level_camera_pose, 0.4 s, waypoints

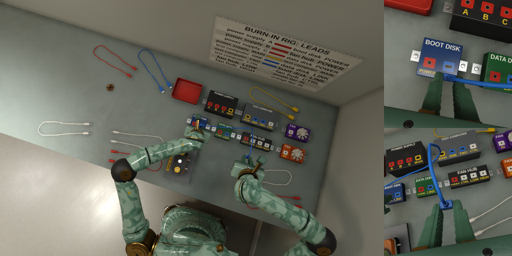R 224 997 63, 17 82 54, 95 0 -31, 16. L 47 1176 221, 14 90 42, 95 0 -32, 16. Base. Camera 1272, 1 98 19, 100 -1 0
R556749266517582554595500469016 L512794305514590542595500468016 B500500500

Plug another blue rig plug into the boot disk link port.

R556749266517582554595500469000 L513799309514590542595500469000
